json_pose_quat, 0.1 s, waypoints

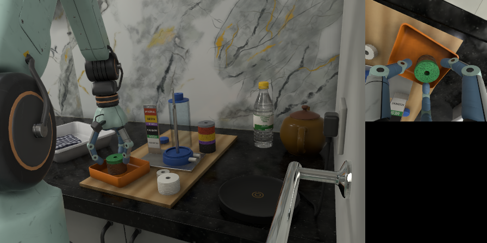R 451 66 62, -1 0 -100, 49 87 -1, 68, tips 0 -41 146, 36 21 146, -36 21 146. Base. Camera -265 -252 369, 95 16 -28, 14 -99 -7
{"arm": {"position": [0.451, 0.066, 0.062], "rotation": [0.006, -0.251, -0.968, 0.003], "gripper": 0.068, "thumb": [0.000, -0.041, 0.146], "index": [0.036, 0.021, 0.146], "middle": [-0.036, 0.021, 0.146]}, "base": [0.000, 0.000, 0.000]}

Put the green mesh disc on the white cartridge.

{"arm": {"position": [0.453, 0.068, 0.062], "rotation": [0.006, -0.251, -0.968, -0.002], "gripper": 0.066, "thumb": [0.000, -0.040, 0.146], "index": [0.035, 0.020, 0.146], "middle": [-0.034, 0.020, 0.146]}}
